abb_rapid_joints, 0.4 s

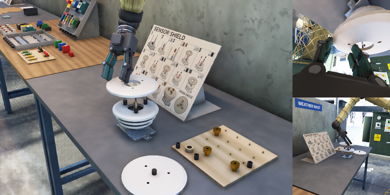R joints 121 24 24 98 -37 -77 28, 625 -261 188, -63 -12 -77, 6 -99 10, 56. Torso joints 775. Camera -137 -812 555, 78 44 -43, 49 -87 0
MoveAbsJ [120.6,24.3,23.8,97.7,-36.9,-77.3,28.0], vmax, fine, tool0;
g_MoveTo 55.9;
Set_torso [774.6];

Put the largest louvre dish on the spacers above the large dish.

MoveAbsJ [120.4,26.2,22.6,99.5,-38.9,-75.8,28.0], vmax, fine, tool0;
g_MoveTo 46.6;
